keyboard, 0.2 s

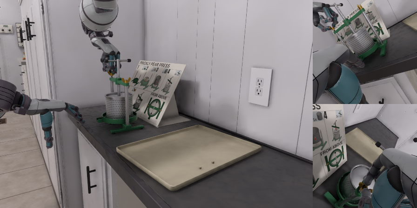R -208 119 1084, -2 100 -1, 68 1 -73, 0, tips 24 43 133, 27 73 135, 9 55 79. L -334 301 824, 23 93 30, -56 38 -74, 119, tips 21 14 152, 30 -130 154, 6 -130 154. Camera 338, 0 23 97, 100 0 0

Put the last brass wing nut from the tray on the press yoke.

R> f3 s1 k1 x1
